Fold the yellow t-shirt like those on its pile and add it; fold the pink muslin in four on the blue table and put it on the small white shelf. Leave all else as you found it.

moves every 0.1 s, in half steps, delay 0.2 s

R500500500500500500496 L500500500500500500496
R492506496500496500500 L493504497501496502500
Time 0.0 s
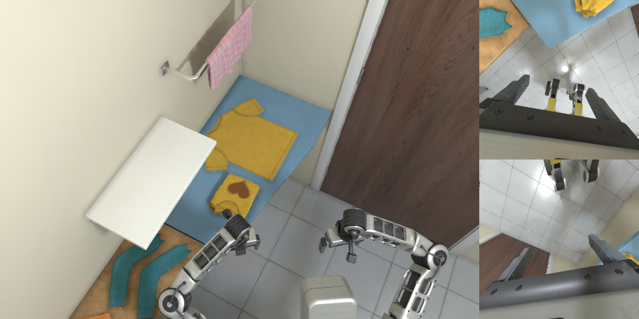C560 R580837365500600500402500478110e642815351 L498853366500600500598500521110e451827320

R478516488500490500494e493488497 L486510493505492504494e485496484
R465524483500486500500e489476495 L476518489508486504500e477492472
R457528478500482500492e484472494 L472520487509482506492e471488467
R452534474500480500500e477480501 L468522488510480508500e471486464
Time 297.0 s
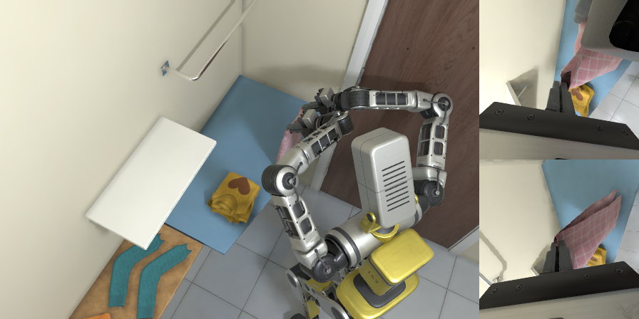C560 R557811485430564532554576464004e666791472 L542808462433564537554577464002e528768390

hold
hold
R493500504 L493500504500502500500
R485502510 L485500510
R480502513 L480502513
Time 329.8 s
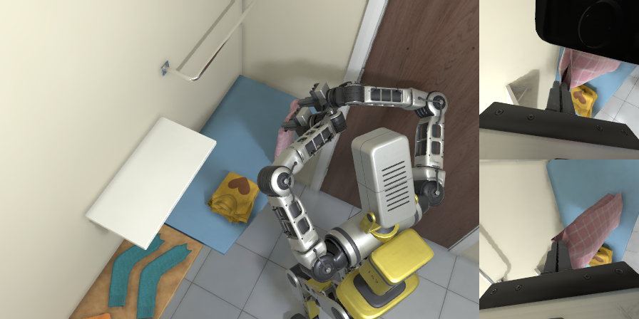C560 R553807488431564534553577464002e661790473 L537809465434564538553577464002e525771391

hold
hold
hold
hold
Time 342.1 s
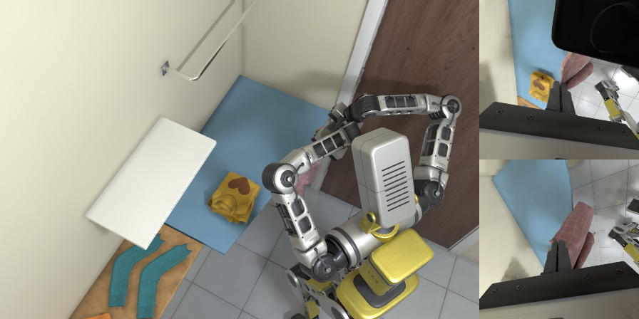C560 R578824471455588517573547451001e673792471 L563826448458588521573547451002e528771393

hold
hold
hold
hold
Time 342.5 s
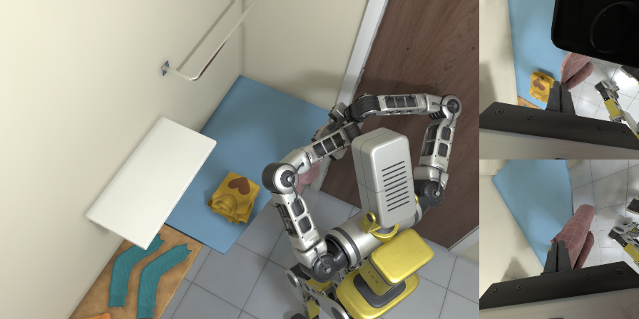C560 R578824471455588517573547451001e673792471 L563826448458588521573547451002e528771393

hold
hold
hold
hold
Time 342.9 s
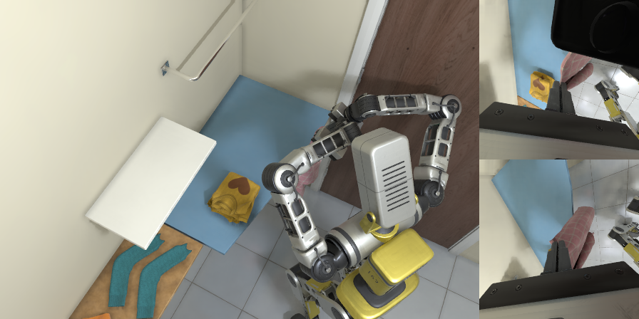C560 R578824471455588517573547451001e673792471 L563826448458588521573547451002e528771393

hold
hold
hold
hold
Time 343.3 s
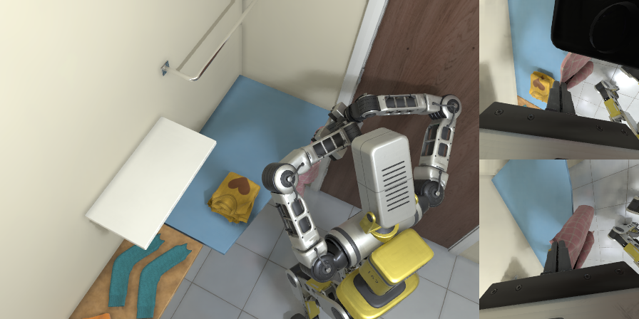C560 R578824471455588517573547451001e673792471 L563826448458588521573547451002e528771393

hold
hold
hold
hold
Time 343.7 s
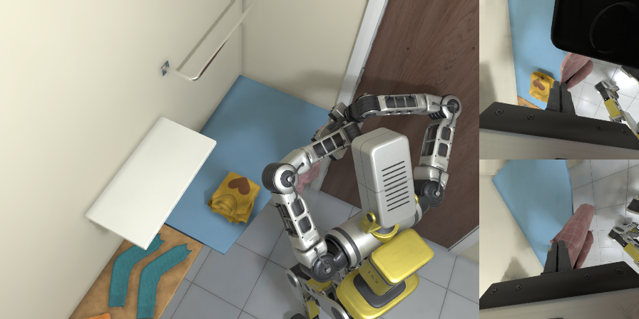C560 R578824471455588517573547451001e673792471 L563826448458588521573547451002e528771393

hold
hold
hold
hold
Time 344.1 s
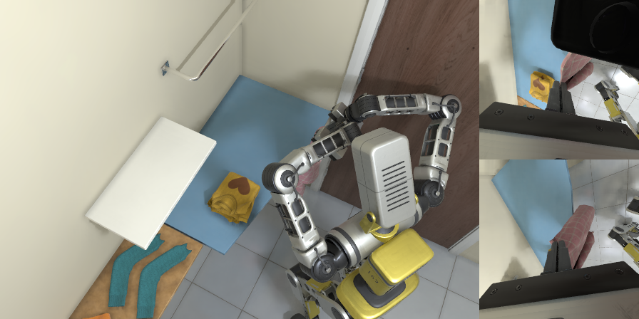C560 R578824471455588517573547451001e673792471 L563826448458588521573547451002e528771393

hold
hold
hold
hold
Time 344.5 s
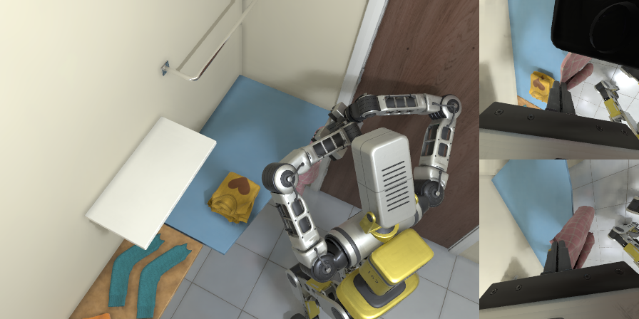C560 R578824471455588517573547451001e673792471 L563826448458588521573547451002e528771393

hold
hold
hold
hold
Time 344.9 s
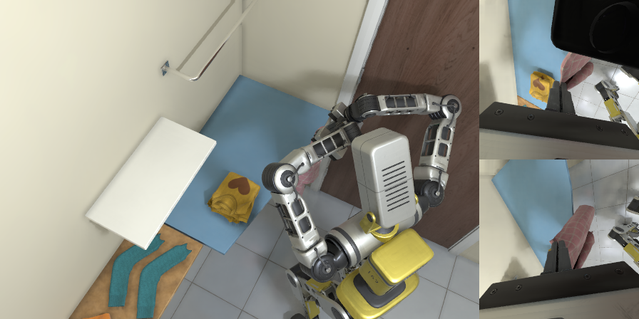C560 R578824471455588517573547451001e673792471 L563826448458588521573547451002e528771393

hold
hold
hold
hold
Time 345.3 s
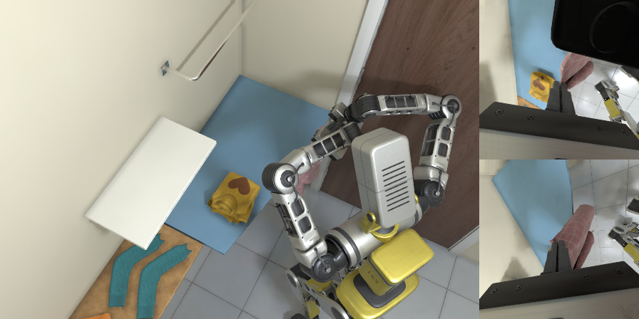C560 R578824471455588517573547451001e673792471 L563826448458588521573547451002e528771393

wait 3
Le494510506
Le488522515
Le486530519
R500494500501500502500 L500494500501500502500
R500484500502500503500 L500484500503500505500
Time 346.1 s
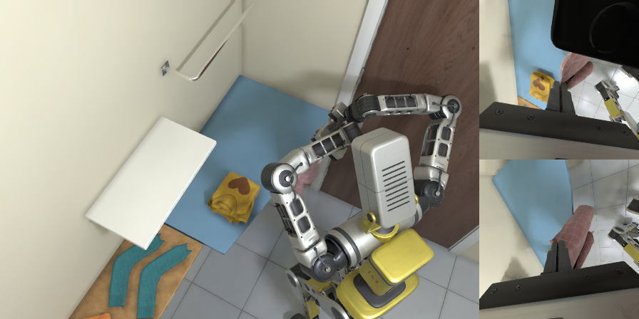C560 R578824471455588517573547451001e673792471 L563826448458588521573547451002e527773395

R501476502504502507500 L501476502504500507500
R501472502505502508500 L501472502505502508500
R501470502505502508500 L499468503505502508500
R501466502507502510500 L499466503507502510500
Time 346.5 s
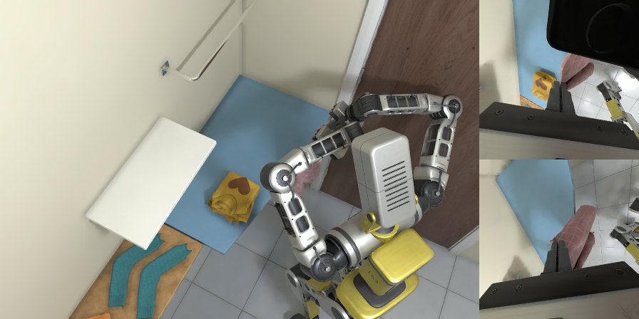C560 R578822471454587518573549452001e673791470 L563824448456587523572549452002e527774395

R502462503507502510500 L501462504508502512500
R502458503508502512500 L501458504508504512500
R502456503509504513500 L500456507510504512500
R502454503510504512500 L500456507510504512500
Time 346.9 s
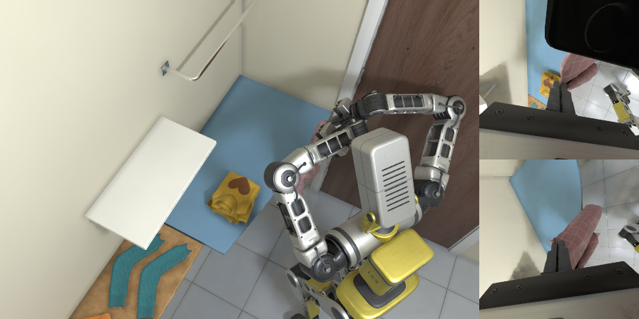C560 R579814471447582524567557453001e676790469 L563816448450582528567557453002e530771394

R502452506512506514500e514486488 L498454508510504515500
R501450509511506517500 L496450512511506517500
R498448511511506517500 L491446515513508516500
R494446516513508516500 L489444519513508516500
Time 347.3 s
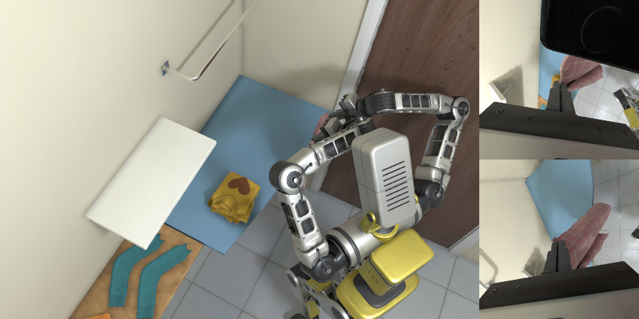C560 R579804472441574531560567456001e678789467 L563807450443574535560567456002e533767391

R489444519515508516500 L482444524514508517500
R487448520513508516500 L482448526514508517500
R484456523512508514500 L478456529513508516500
R482466524510508512500 L476466530510508512500
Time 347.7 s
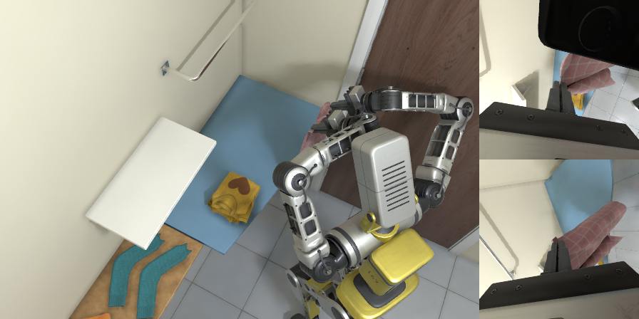C560 R578793476434563541549577460001e679787466 L560795454437564545549577459002e535763389

R482474524509508511500e492490498 L475476528511508510500e497490485
R479480523509506511500e490490499 L475482528510506508500e499490484
R476484525508504509500 L473484528508504509500
R474488529507504507500 L469486530507504507500
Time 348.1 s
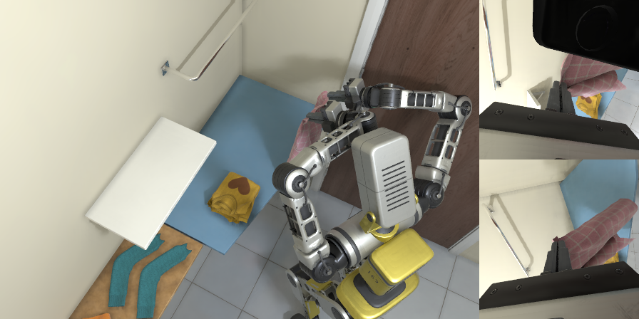C560 R574785481432554549539584463001e677785466 L555787460435554554539584463002e535761386

R471492529506504506500 L468490531506504506500
R472492526506504506500 L468490531506504506500
R472492526505504504500 L471492529506504506500
R472494526503504505500 L470494527503504505500
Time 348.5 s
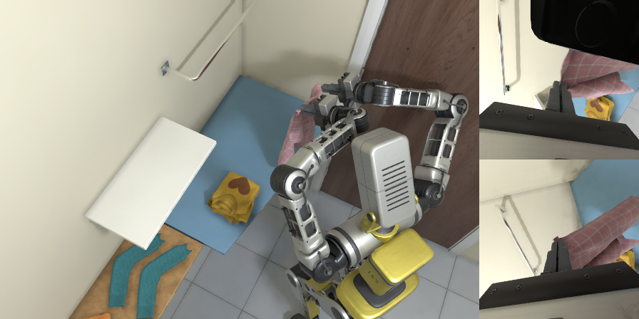C560 R570782486431548554534588466001e673784467 L550784466434548558534588467002e533762385

R472496523503502505500 L470496524502502503500
R475496521 L474498522503502501500
R479498519503502501500 L480500520501502502500
R480498518 L480498518501502502500
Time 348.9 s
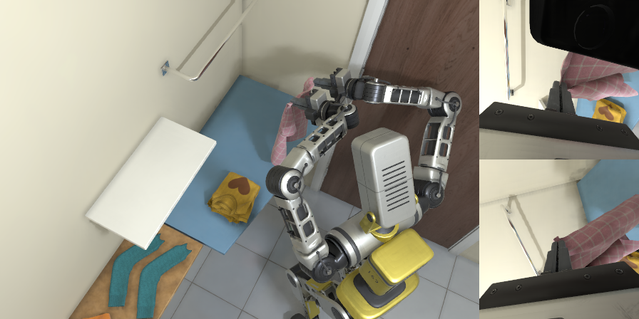C560 R563781491430544557530590468001e668783468 L543783472434544561530590468002e530764386

R486500512501500502500 L486498512e499500498
Re499496498 L493500504
L500500500501500502500
hold
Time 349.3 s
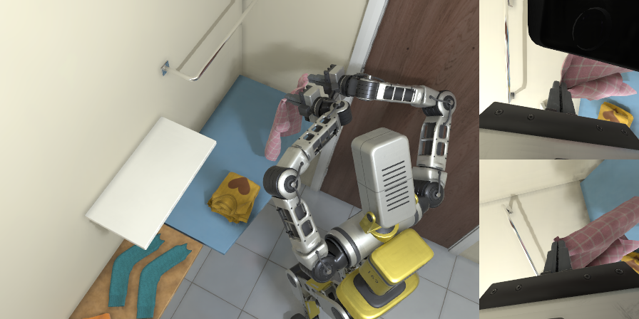C560 R558781495431542558530590469001e664783469 L538783476434543562529590469002e529765387

L500500500
hold
hold
hold
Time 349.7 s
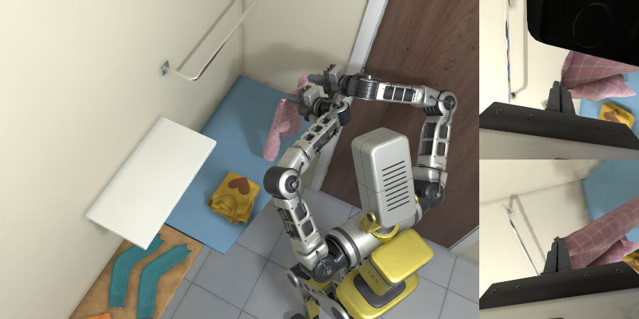C560 R558781495430542558529591469001e664783468 L538783476434542562529591469002e529764386

hold
hold
hold
hold
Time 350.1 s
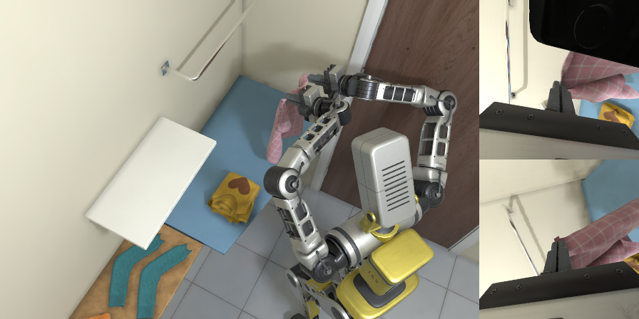C560 R558781495430542558529591469001e664783468 L538783476434542562529591469002e529764386

hold
hold
hold
hold
